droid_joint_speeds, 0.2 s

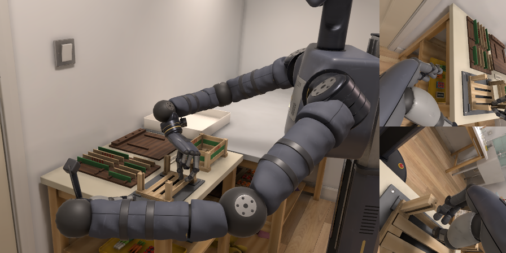R joints 59 27 -73 89 107 -80 -107, 426 -9 53, 7 34 -94, -91 41 8, 9, tips 15 34 125, 24 58 126, 6 59 125, -10 42 56, -22 42 51. L joints 46 39 -27 51 106 -91 15, 567 279 112, -50 -83 -26, -81 33 49, 96, tips 15 12 123, 21 -106 124, 4 -106 125, -13 -107 122, -28 -104 102. Torso joints 635. Camera 314 1068 609, 9 -94 -34, -99 -11 4

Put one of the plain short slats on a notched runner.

[0.01, 0.15, 0.18, 0.00, 0.00, 0.26, 0.45, 0.87, 0.000, 0.000, 0.000, -0.001, 0.005, 0.000, 0.000, 0.005, 0.000, 0.000, -0.003, 0.019, 0.001, -0.006, 0.017, 0.01, -0.01, -0.01, -0.01, -0.01, 0.00, 0.00, 0.00, 0.000, 0.000, 0.000, 0.000, 0.000, 0.000, 0.000, 0.000, 0.000, 0.000, 0.000, 0.000, 0.000, 0.000, 0.000, 0.000]
